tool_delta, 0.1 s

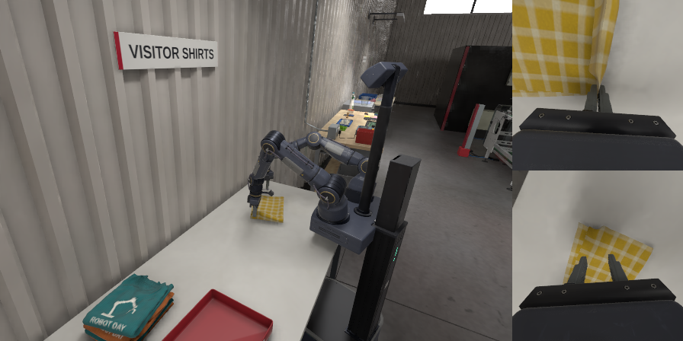R 81 807 1612, 1 100 0, 94 -1 35, 40. L 27 852 1367, 0 100 -1, -18 -1 -98, 3. Base. Camera 889, 2 39 92, 100 -4 0

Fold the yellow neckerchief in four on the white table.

R491502496501500495500 L500500500500500500499 B500500500
